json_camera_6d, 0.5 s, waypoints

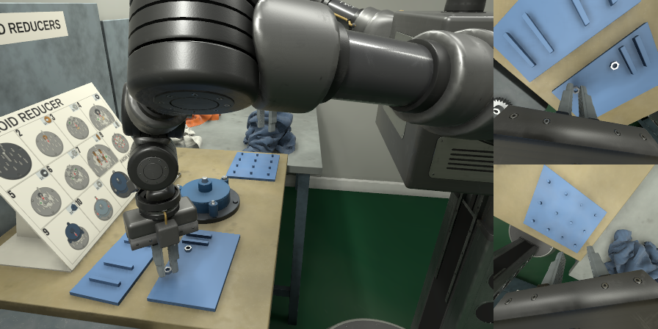R 61 -120 1039, 0 90 43, -59 -35 73, 42. L -142 182 599, 0 90 43, 88 -20 43, 12. Base. Camera 1306, 0 -90 -43
{"right": {"position": [0.061, -0.120, 1.039], "rotation": [-0.809, 0.256, -0.530, -0.588, -0.346, 0.731], "gripper": 0.042}, "left": {"position": [-0.142, 0.182, 0.599], "rotation": [-0.474, -0.382, 0.793, 0.880, -0.202, 0.429], "gripper": 0.012}, "base": [0.000, 0.000, 0.000]}

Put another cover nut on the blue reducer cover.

{"right": {"position": [0.060, -0.119, 1.039], "rotation": [-0.809, 0.256, -0.529, -0.588, -0.350, 0.729], "gripper": 0.043}, "left": {"position": [-0.128, 0.135, 0.624], "rotation": [-0.969, -0.103, 0.226, 0.248, -0.417, 0.875], "gripper": 0.000}, "base": [0.000, 0.000, 0.000]}
